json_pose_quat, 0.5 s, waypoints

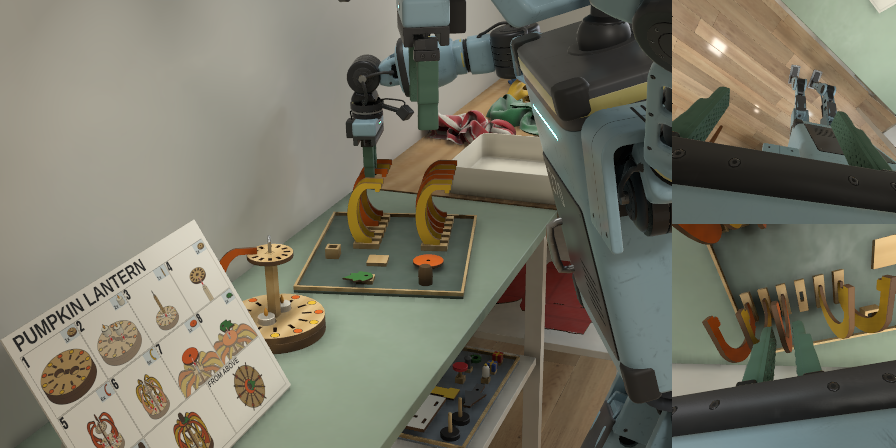R 360 -662 141, -2 0 -100, 19 98 0, 19. L 323 288 531, 0 0 -100, 0 -100 0, 110. Base. Camera 407 1362 812, 1 -93 -36, -100 0 -5
{"right": {"position": [0.360, -0.662, 0.141], "rotation": [0.009, -0.097, -0.995, -0.001], "gripper": 0.019}, "left": {"position": [0.323, 0.288, 0.531], "rotation": [0.001, -1.000, 0.000, -0.001], "gripper": 0.110}, "base": [0.000, 0.000, 0.000]}

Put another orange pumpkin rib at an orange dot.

{"right": {"rotation": [0.006, -0.097, -0.995, -0.005], "gripper": 0.000}}
